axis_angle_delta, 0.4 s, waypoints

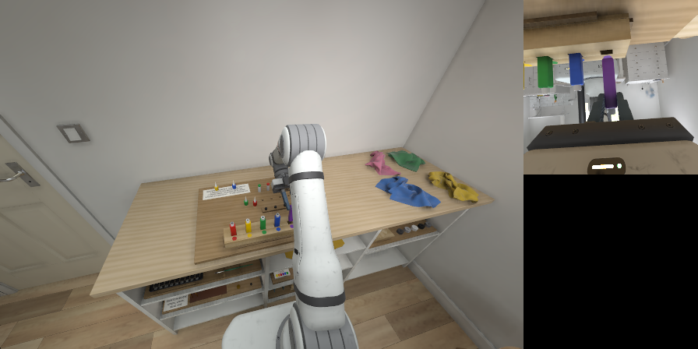R 444 -80 151, -90 -3 -43, 3 -100 0, 21. Base. Camera 8 132 679, 77 -16 -62, -20 -98 0

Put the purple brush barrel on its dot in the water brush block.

position: 0.0 0.0 -0.4; rotation: -0.92 -0.03 0.39 0.1; gripper: 1.7
base: 0.0 0.0 0.0
